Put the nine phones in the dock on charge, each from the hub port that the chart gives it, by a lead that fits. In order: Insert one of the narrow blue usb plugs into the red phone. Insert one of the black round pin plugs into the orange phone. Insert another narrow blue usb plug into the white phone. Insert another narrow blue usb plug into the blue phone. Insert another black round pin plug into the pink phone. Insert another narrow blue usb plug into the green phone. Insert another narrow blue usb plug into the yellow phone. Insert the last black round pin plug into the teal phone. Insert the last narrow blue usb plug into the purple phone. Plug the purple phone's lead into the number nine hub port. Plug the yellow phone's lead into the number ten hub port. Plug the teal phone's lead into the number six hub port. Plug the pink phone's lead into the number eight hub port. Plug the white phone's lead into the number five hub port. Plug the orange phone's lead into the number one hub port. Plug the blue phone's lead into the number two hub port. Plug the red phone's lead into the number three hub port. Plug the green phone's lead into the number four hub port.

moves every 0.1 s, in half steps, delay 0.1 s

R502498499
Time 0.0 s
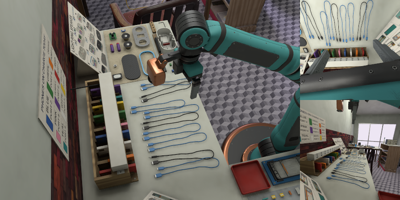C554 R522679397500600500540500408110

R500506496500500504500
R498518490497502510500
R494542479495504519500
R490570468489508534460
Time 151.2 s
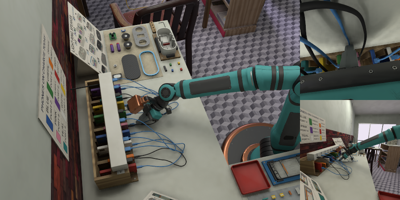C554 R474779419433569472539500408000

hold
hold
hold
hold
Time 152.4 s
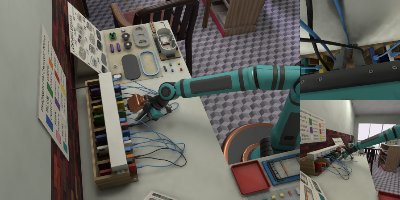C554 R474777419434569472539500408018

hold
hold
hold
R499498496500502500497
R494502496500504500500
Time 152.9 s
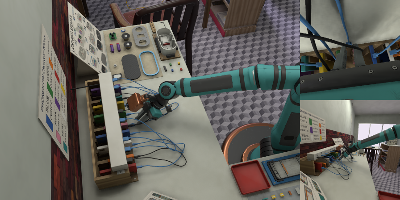C554 R474775419434569472539500408018

R488510496500508500500
R485516495500508500500
R487516494
R492512497
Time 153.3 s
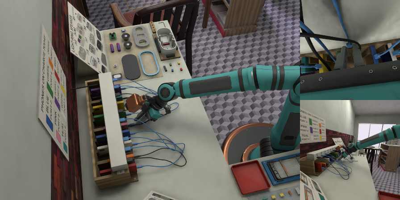C554 R472777419433570474536500407015

R497506499501502502500
hold
hold
hold
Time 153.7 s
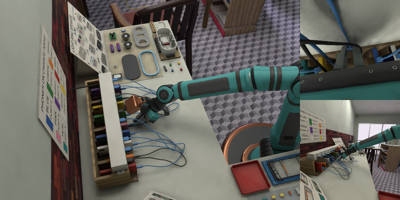C554 R470779418432569475534500406015

hold
R501498497500500500485
hold
hold
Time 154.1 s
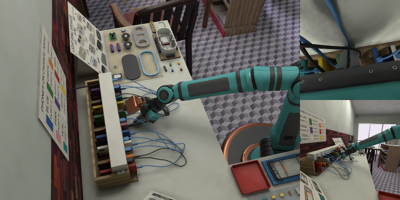C554 R470779418432569475534500406003

hold
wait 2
R509496501
R514496503
R527494509
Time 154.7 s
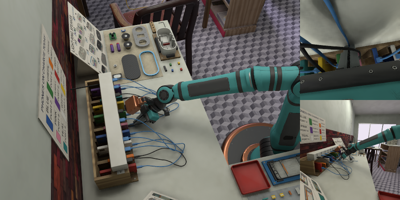C554 R471779418432569475534500406003

R537494512
R544496515
R546496514
R538498511
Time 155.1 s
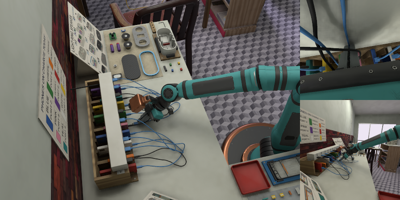C554 R476778420432569475534500406003

R526500507
R514500503
R507498502500500500520
hold
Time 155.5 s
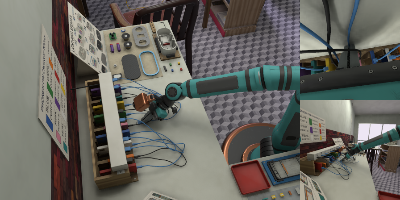C554 R480779422432569475534500406003

R504496499
hold
hold
hold
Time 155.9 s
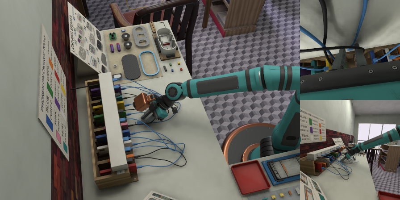C554 R480779422432569475534500406023

R501498497500504500503
R499498496500510500500
R498498494502520499500
R495496491502526499500
R488496492500524500500
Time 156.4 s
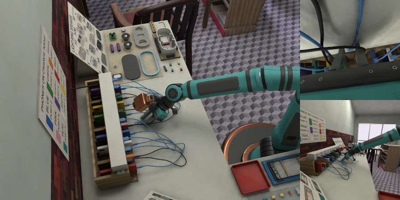C554 R480779421431569479530500404026

R479498491500518500500
R479500495
R481500496
R490498497500502500500
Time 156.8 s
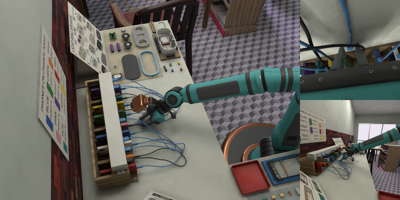C554 R477779420430570487518500402026

hold
hold
hold
R502496499500500500474
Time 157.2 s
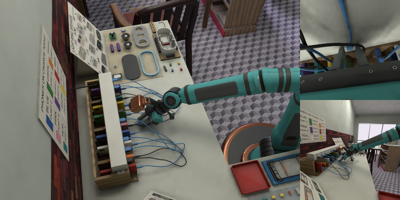C554 R476779420430570488518500402026

hold
hold
hold
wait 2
R502498499501500502510
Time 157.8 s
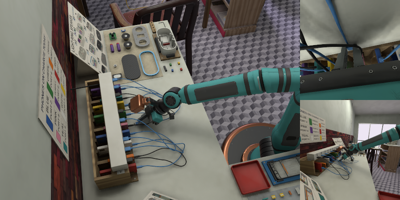C554 R476779420430570488518500402015

R502498499501500502506
hold
R502496499500500500500
hold
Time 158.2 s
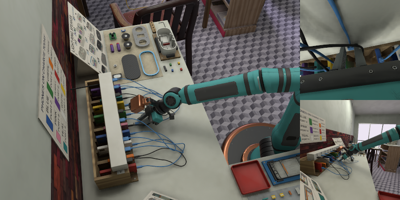C554 R475779420429570488518500402021

R497496499
R495496498
R492496497
R492496497
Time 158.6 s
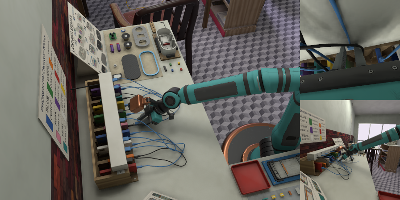C554 R475779420429570488518500402021

hold
R499498498
hold
R502498499500500500479
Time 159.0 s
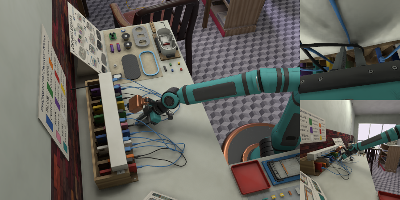C554 R474779420430570488518500402021

hold
hold
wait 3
R504492500501498502500
R509482501501496502500
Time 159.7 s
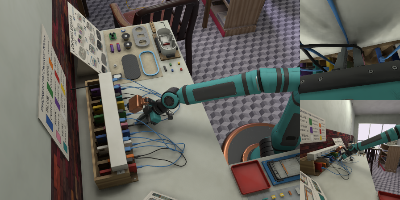C554 R474779420430570488518500402015

R516460502501492502500
R523436504500488500500
R526412501498486501500
R526394496498486501500
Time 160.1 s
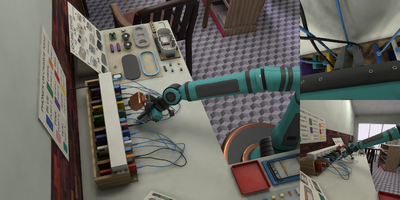C554 R476773420430570484522501403015

R524382489
R519380482500498500500
R511386468
R501402452500504500500
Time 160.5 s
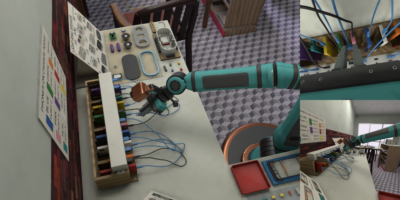C554 R479754418430569481527500404015

R490428429500506500500
R480454409500506500500
R468482405
R459506411500504500500
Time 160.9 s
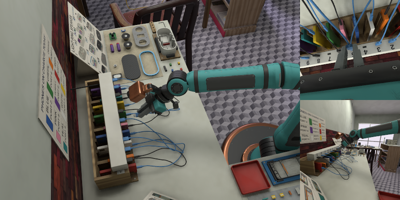C554 R477743407430570483523500403015

R451518429
R452522448
R461518470
R475508484
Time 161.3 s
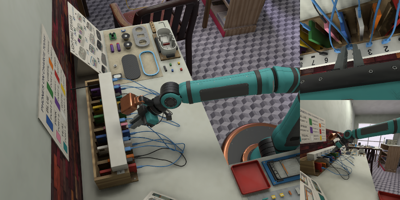C554 R469746396430570484522500402015

hold
hold
hold
hold
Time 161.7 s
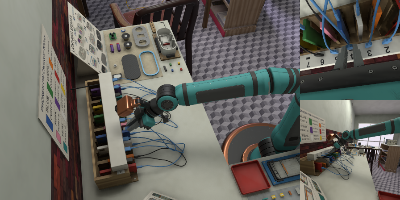C554 R467747394430570484522500402015

hold
hold
R499496498
R495496498
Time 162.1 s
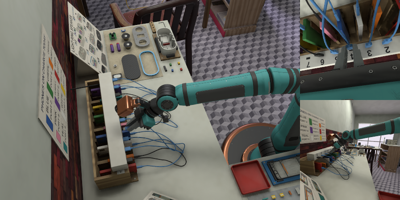C554 R467747394430570484522500402015

R488496496
R486498497
R483498496
R483498496
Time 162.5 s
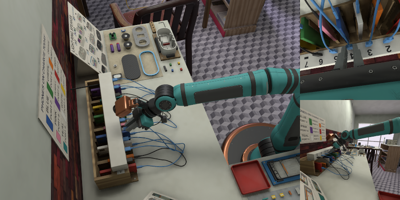C554 R465747394430570484522500402015

R481496495
R479496495501500502500
R479498495
R483498496
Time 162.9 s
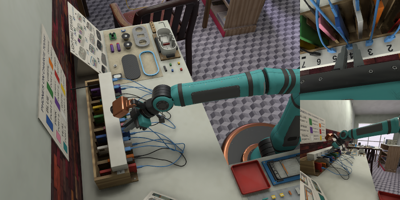C554 R463747393431571484522500403015

hold
hold
R495496498501500502500
R502496499501500502510
R502496499501500502509
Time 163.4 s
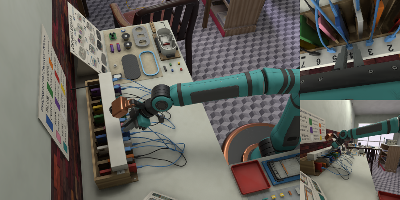C554 R463747393432572484522500403015

R504498500
hold
R506494500
R506490500
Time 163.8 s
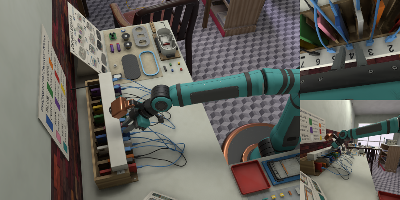C554 R462747393432572485523501403024

R511484502
R525470510
R543458518
R569446529499500498500
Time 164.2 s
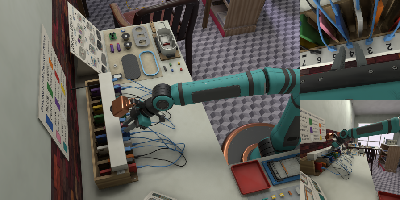C554 R463746394432571485523501403024

R590440538500500496500
R607434549502500493500
R617434554503500490500
R620436557502500489500
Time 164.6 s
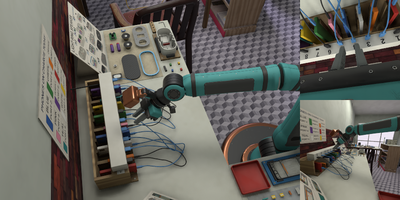C554 R476736400433572485523500403024

R620438557502500489500
R613442553503500490500
R601448547503500490500
R578460535503500492500
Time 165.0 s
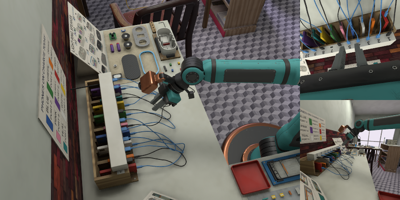C554 R496726409437576485523500403024

R552472525
R529484515
hold
hold
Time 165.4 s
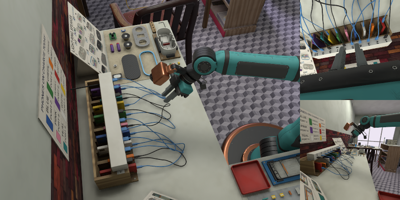C554 R506721414440578486523500403024

hold
hold
hold
hold
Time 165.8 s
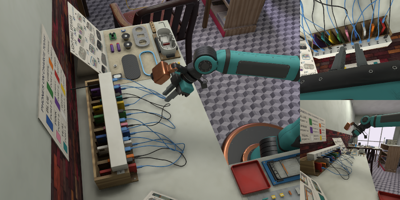C554 R506721415440579486523501403024

hold
hold
hold
hold
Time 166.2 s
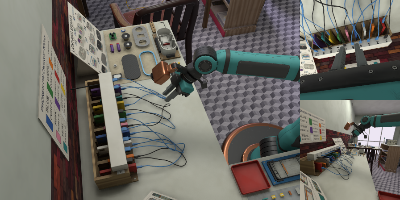C554 R506721415440579486523501403024

done
